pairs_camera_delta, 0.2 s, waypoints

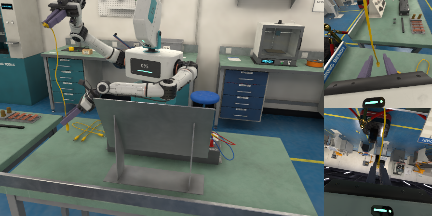R -461 -341 1063, -23 69 -69, 97 14 -18, 12. L -473 60 1279, -77 61 16, -12 -39 91, 38. Base. Camera 725, 3 -92 -39

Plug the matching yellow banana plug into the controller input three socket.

R: position x=+0 y=+0 z=+0 rotation rx=+0.8 ry=+0.2 rz=-0.1 grip=-12 | L: position x=+0 y=-1 z=+0 rotation rx=+0.2 ry=-0.7 rz=+0.0 | base forward=+0 left=+0 turn_left=+0.0
